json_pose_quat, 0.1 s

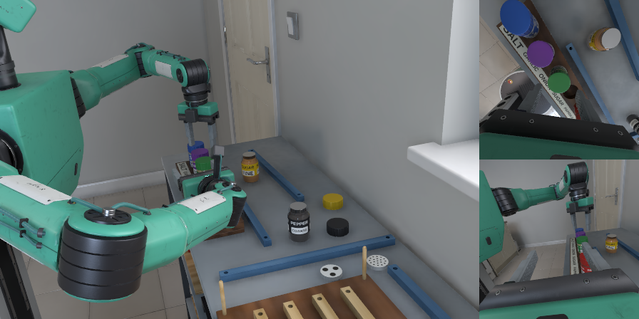R 444 20 200, -37 93 -1, 93 37 -1, 84. L 437 307 162, 1 1 -100, 89 -45 0, 64. Base. Camera 585 -1003 639, -3 92 -38, 100 0 -9
{"right": {"position": [0.444, 0.020, 0.200], "rotation": [0.584, -0.400, -0.586, -0.394], "gripper": 0.084}, "left": {"position": [0.437, 0.307, 0.162], "rotation": [0.001, -0.853, -0.522, -0.004], "gripper": 0.064}, "base": [0.000, 0.000, 0.000]}

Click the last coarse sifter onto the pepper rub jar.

{"right": {"position": [0.444, 0.021, 0.200]}, "left": {"position": [0.436, 0.308, 0.162], "rotation": [0.001, -0.853, -0.522, -0.005]}, "base": [0.001, -0.004, -0.007]}
